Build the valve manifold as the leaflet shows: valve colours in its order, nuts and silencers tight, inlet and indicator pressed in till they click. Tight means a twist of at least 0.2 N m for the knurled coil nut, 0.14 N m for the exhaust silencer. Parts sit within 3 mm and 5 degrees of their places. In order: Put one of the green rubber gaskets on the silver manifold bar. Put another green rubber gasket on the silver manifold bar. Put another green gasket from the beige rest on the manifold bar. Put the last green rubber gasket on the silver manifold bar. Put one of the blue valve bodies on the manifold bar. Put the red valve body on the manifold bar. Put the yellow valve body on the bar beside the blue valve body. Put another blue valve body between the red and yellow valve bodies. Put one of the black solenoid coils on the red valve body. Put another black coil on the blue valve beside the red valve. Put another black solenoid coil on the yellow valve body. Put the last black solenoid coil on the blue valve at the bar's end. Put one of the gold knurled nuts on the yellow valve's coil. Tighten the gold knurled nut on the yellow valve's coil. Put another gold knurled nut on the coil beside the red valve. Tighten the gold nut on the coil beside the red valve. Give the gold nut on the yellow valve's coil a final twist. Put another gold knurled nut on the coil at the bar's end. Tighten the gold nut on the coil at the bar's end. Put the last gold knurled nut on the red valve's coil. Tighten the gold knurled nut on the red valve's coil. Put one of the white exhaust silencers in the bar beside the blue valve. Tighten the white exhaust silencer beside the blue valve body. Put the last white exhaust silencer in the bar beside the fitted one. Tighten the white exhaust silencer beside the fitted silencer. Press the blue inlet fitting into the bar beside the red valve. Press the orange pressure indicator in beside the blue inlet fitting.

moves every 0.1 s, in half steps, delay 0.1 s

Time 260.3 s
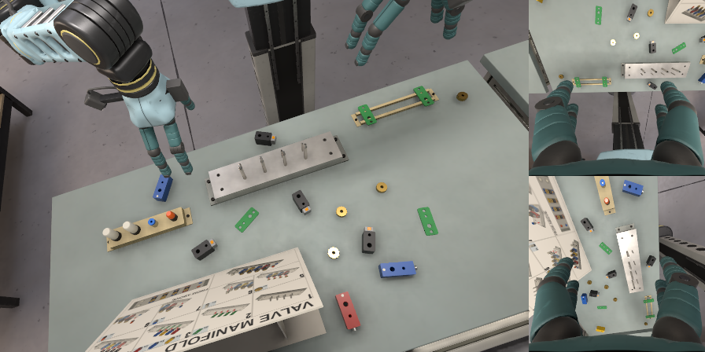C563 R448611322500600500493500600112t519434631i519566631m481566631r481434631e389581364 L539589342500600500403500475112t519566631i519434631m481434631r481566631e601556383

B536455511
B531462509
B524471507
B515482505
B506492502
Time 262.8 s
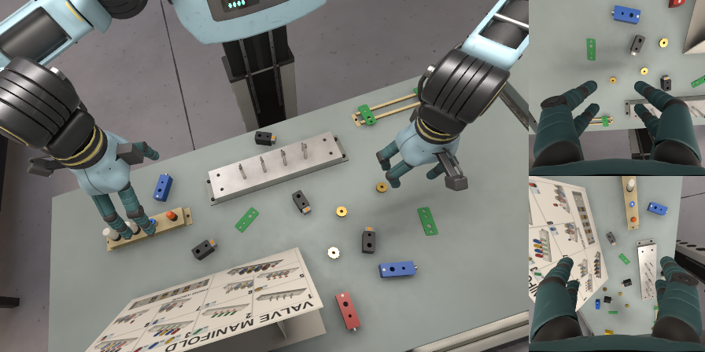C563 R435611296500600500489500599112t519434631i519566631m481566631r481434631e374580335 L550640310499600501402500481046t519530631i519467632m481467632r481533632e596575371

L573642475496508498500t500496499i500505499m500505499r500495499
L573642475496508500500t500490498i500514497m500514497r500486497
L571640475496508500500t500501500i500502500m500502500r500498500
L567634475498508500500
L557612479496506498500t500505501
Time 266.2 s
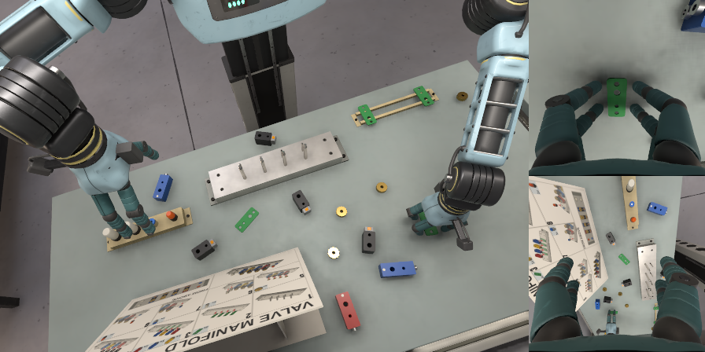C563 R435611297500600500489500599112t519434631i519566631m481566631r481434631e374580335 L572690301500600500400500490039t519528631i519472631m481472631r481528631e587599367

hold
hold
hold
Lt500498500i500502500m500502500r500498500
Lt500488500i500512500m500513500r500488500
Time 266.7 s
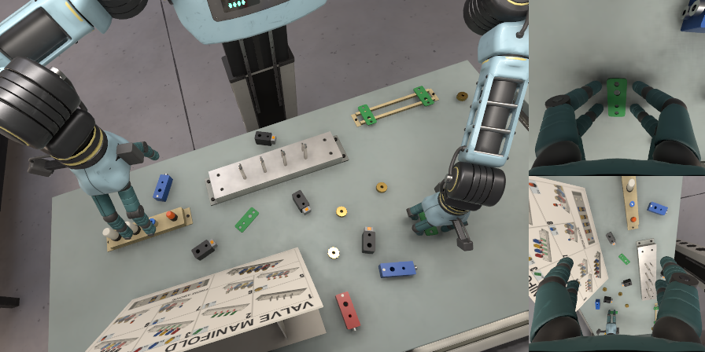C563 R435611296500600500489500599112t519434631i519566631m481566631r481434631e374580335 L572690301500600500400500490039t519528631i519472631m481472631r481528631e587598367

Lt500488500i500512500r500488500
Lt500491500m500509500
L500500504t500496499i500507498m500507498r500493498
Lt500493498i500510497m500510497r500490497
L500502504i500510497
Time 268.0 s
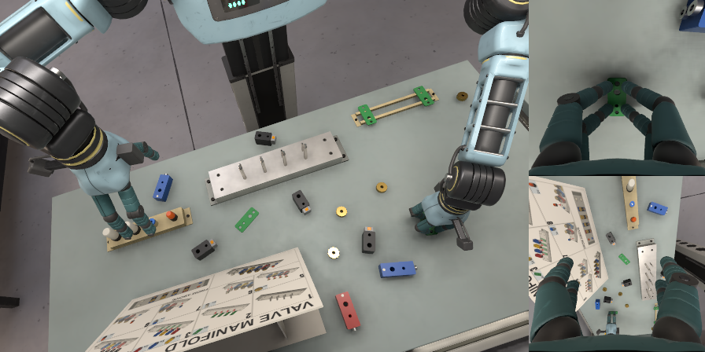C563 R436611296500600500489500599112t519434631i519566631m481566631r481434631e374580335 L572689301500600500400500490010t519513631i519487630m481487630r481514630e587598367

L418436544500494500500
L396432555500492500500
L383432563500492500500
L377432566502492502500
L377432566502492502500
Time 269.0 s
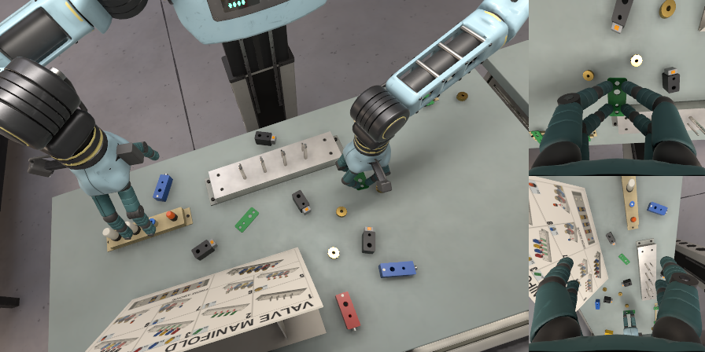C563 R435611296500600500489500599112t519434631i519566631m481566631r481434631e374580335 L529662323500600499402500480010t519514631i519487630m481487630r481514630e590589367

L371470566502492502500
L371494568500494502500
L373518568500494502500e410526448
L383528563500494502500
L408528550500494502500
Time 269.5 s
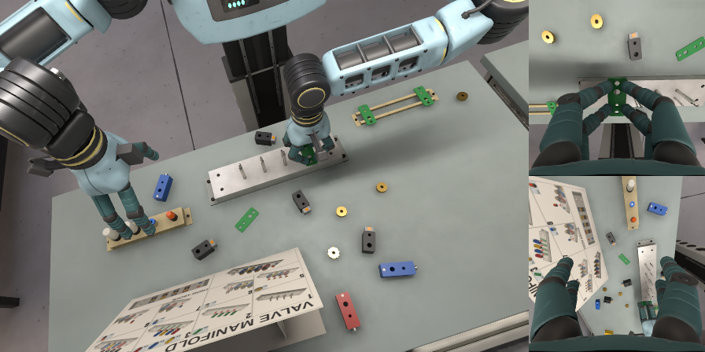C563 R435611296500600500489500599112t519434631i519566631m481566631r481434631e374580335 L505656335501600500403500475010t519514631i519487630m481487630r481514630e575592355

L438524537
L469514521
hold
hold
hold
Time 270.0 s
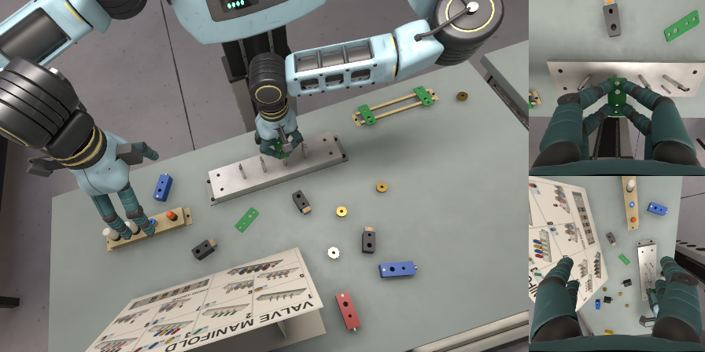C563 R435611296500600500489500599112t519434631i519566631m481566631r481434631e375581335 L489661344500600500404500472010t519514631i519487630m481487630r481514630e564596351

hold
hold
hold
hold
L504500504
hold
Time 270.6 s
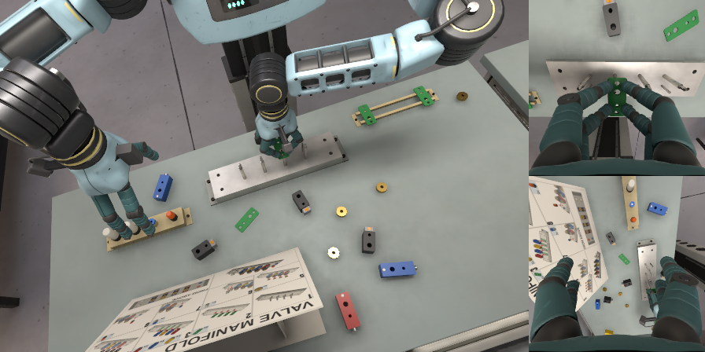C563 R435611296500600500489500599112t519434631i519566631m481566631r481434631e374581335 L489661344500600500404500472010t519514631i519487630m481487630r481514630e564596351

hold
hold
L504502502502500500500
L506504504
hold
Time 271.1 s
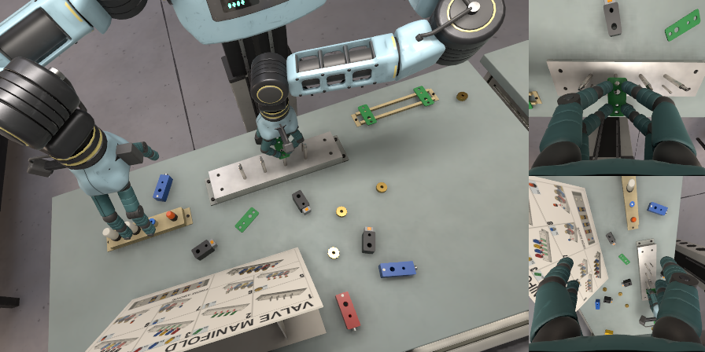C563 R435611296500600500489500599112t519434631i519566631m481566631r481434631e374581335 L489662344500600500404500472010t519514631i519487630m481487630r481514630e565596351

hold
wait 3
L502500504500498500500
L502502504
L502506504
L502510504
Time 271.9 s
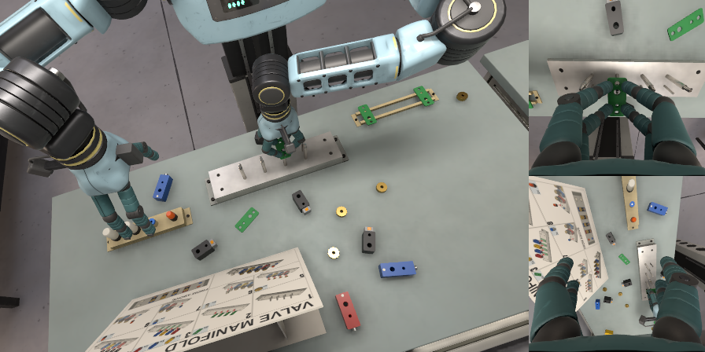C563 R435611296500600500489500599112t519434631i519566631m481566631r481434631e374581335 L490662344500600501404500472010t519514631i519487630m481487630r481514630e565596352

L500514502
L500514502
L500514502
L502514502
L502514502
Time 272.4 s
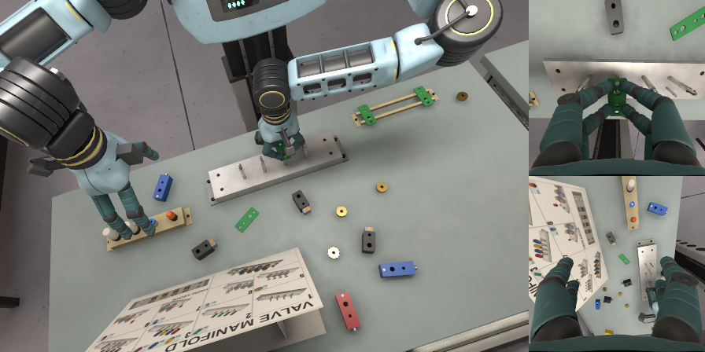C563 R435611296500600500489500599112t519434631i519566631m481566631r481434631e374581335 L490665344500600501404500472010t519514631i519487630m481487630r481514630e565597352

L502514502
L502514504
L502514504
L502514504
L502514504
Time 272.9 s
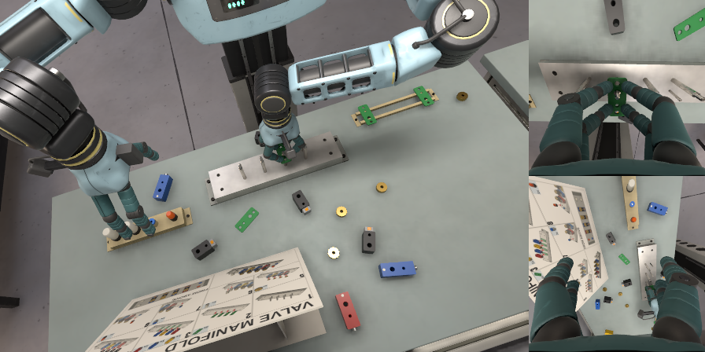C563 R435611296500600500489500599112t519434631i519566631m481566631r481434631e374581335 L490668344500600501404500472010t519514631i519487630m481487630r481514630e564599352

L502514504
L502514504
L502514504
L502514504
L502514504
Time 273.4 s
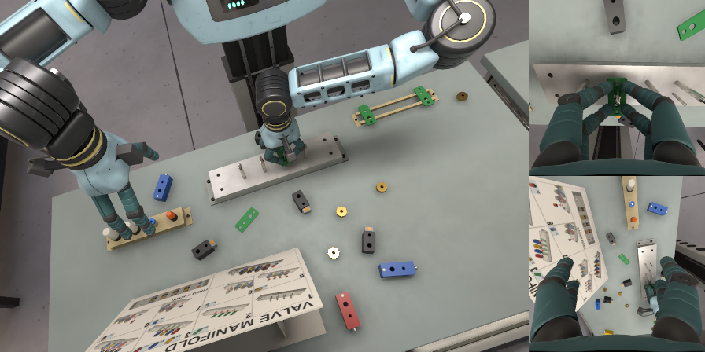C563 R435611296500600500489500599112t519434631i519566631m481566631r481434631e374581335 L490671344500600501404500472010t519514631i519487630m481487630r481514630e564600353

L502516504
L502516504
L502516502
L502514502
L502514504
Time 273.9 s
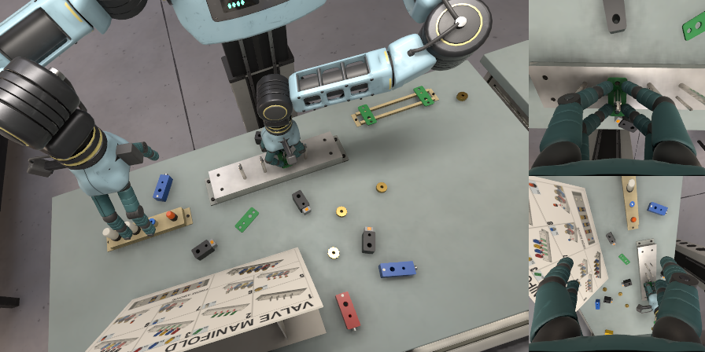C563 R435611296500600500489500599112t519434631i519566631m481566631r481434631e374581335 L490674344500600501404500472010t519514631i519487630m481487630r481514630e564601353

L502514504
L502514504
L502514502
L502514504
L500514504
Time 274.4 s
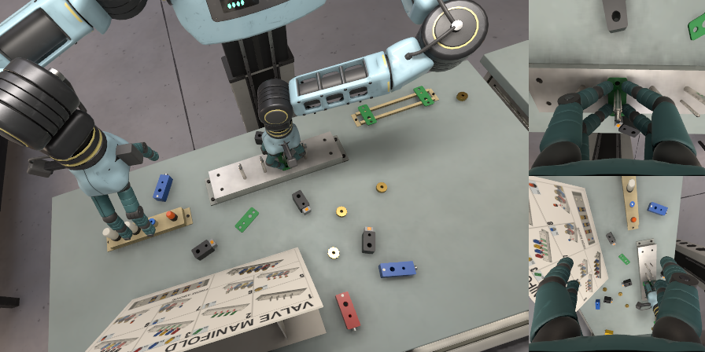C563 R435611296500600500489500599112t519434631i519566631m481566631r481434631e374581335 L490677344500600501404500472010t519514631i519487630m481487630r481514631e563603354

L500514504
L500514502
L502514502
hold
hold
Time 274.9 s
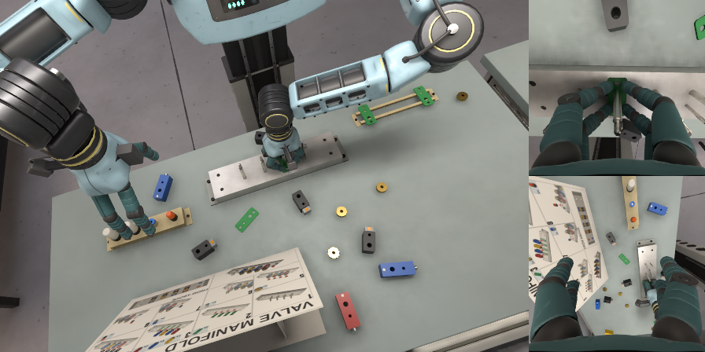C563 R435611296500600500489500599112t519434631i519566631m481566631r481434631e375581335 L490680344500600501404500472010t519514631i519487630m481487630r481514630e563604354

L502500502
hold
hold
hold
hold
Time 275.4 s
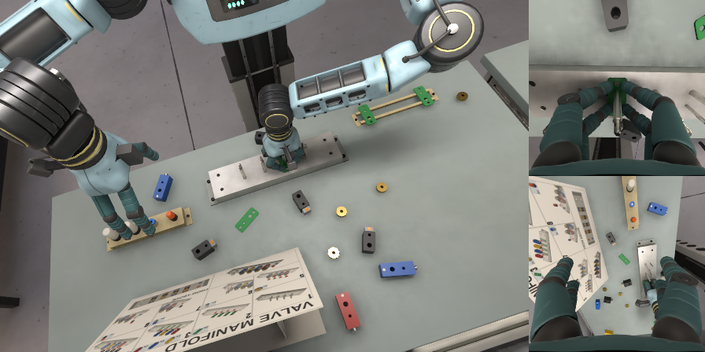C563 R435611296500600500489500599112t519434631i519566631m481566631r481434631e375581335 L490680344500600501404500472010t519514631i519487630m481487630r481514630e563604354

hold
R502496504t500512500i500488500m500488500r500512500 L502498502t500497499i500504498m500505498r500495498
R502498504500498500500 L502494502t500502499i500499499m500499499r500500499
R506508506500484500500t500511500i500489500m500489500r500511500 L502482502t500507500i500493500m500493500r500506500
R510524508500464500500t500511499i500490499m500490499r500510499 L502464504t500508501i500491501m500491501r500508501
R519544511500434500500t500511500i500489500m500489500r500511500 L502436504
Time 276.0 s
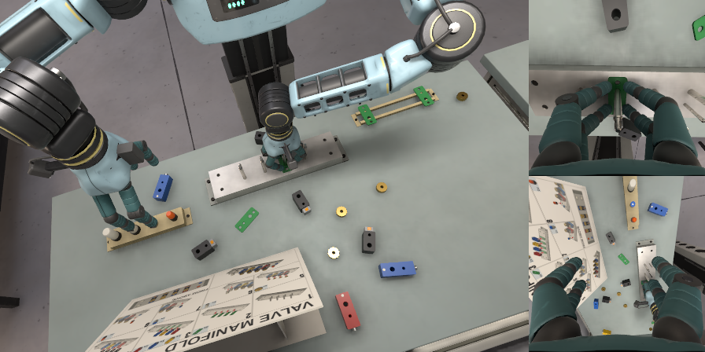C563 R436611297500600500485500599090t519447631i519554632m481554632r481446632e375581335 L490679344500600501404500472018t519518630i519484630m481484630r481516630e563604354

R525560515498408500500t500511500i500489500m500489500r500511500 L506414502500498500500
R531572517500390500500t500512500i500489500m500489500r500511500 L526400499500490500500
R533576519498382500500t500512500i500489500m500489500r500511500 L554400496500480500500
R533578519500380500500t500512500i500489500m500489500r500511500 L588404490500466500500
R535578520498378500500t500505500i500489500m500489500r500511500 L615412485500456500500
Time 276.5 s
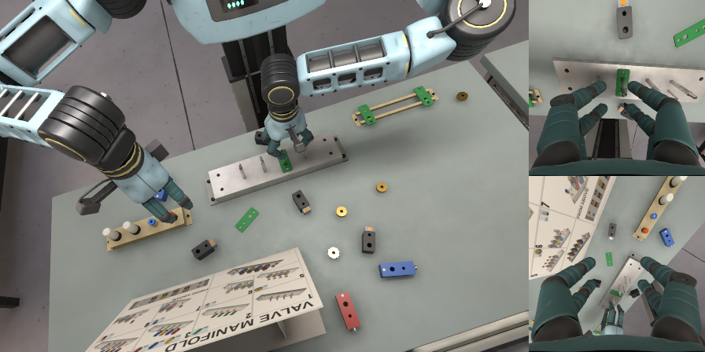C563 R441625299500600500424500565055t519466631i519538631m481537631r481463631e375584335 L495660343499600500406499465027t519522631i519478631m481478631r481521631e569596353

R535578520498378500500t500504500i500495500m500495500r500505500 L631424474502448500500
R533576519498378500500t500501500 L639440464502446498500
R531578519500378500500t500508498i500492498m500491498r500509498 L648464461502446498500
R531578519500378500500t500501500i500498500m500498500r500502500 L657484467500446498500
R531578519500378500500i500499500m500499500r500501500 L665500481500446498500
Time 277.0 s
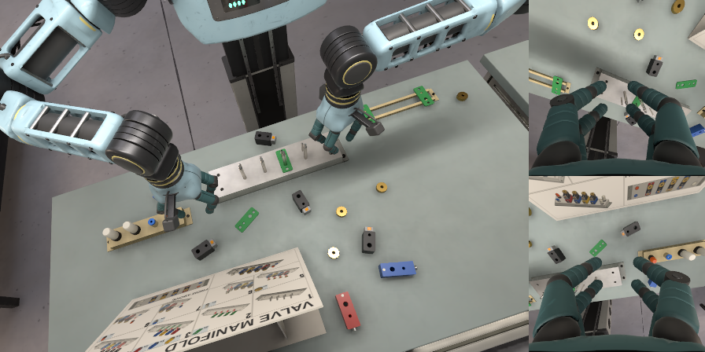C563 R448642302499600500402499480037t519474630i519528631m481527631r481473631e378590334 L523647337499600500426499433027t519522631i519478631m481478631r481522631e591587367

R533576519500378500500 L670508494500446498500
R531578519500378500500e522524489 L669512509502446498500
R531578519500378498500e524524489 L665514517500444498500
R531578519498380498500e524522489 L661512511500446498500
R531578519500380498500 L652512501500448498500
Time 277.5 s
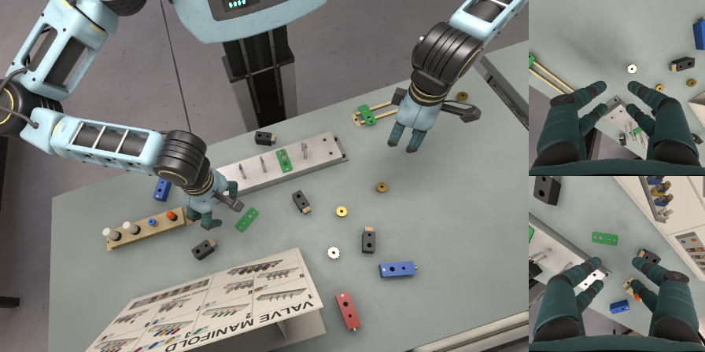C563 R455659306499600500455500411040t519472631i519528631m481528631r481472631e383596331 L558649336499600500458499409027t519522631i519478631m481478631r481522631e606583392

R529578517498378500500 L628508494500458498500
R531578517500378500500 L596508494502468498500
R529576517500380500500 L556504498500482498500
R529572515500386500500 L524502499500490498500
R523560513500404498500
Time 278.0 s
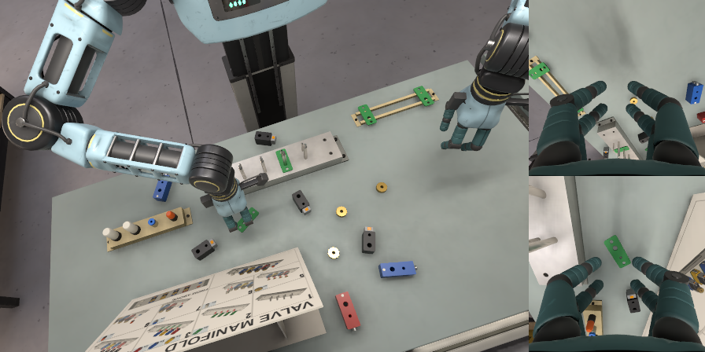C563 R462676309499600500542500409040t519472631i519528631m481528631r481472631e389602329 L580651335499600500482500402027t519522631i519478631m481478631r481522631e609581404

R517544511500428498500 L498498502
R506524508500460498500
hold
R498502502500496500500
hold
